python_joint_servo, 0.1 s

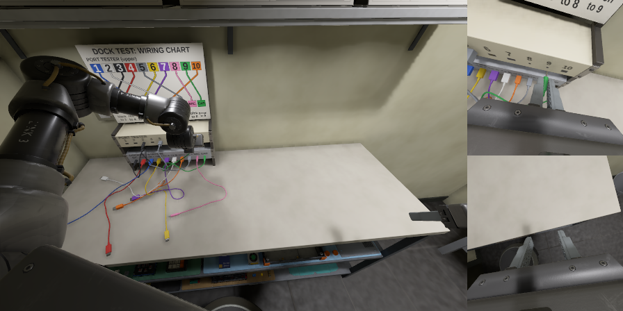R joints 128 71 -124 128 -64 -4 -55, 473 -400 244, 41 14 -90, 34 -94 1, 50. L joints 107 40 -123 112 -67 -40 2, 617 355 193, 65 26 -72, 37 -93 0, 9. Torso joints 814. Base. Camera 129 24 655, 70 21 -69, 29 -96 0
right.servo_j([2.236, 1.241, -2.159, 2.233, -1.120, -0.073, -0.960])
right.gripper.move(0.050)
left.servo_j([1.870, 0.692, -2.143, 1.960, -1.166, -0.699, 0.039])
left.gripper.move(0.009)
torso.move(0.814)
base.move(0.000, 0.000, 0.000)

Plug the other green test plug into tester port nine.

left.servo_j([1.862, 0.701, -2.138, 1.922, -1.134, -0.699, -0.014])
left.gripper.move(0.004)
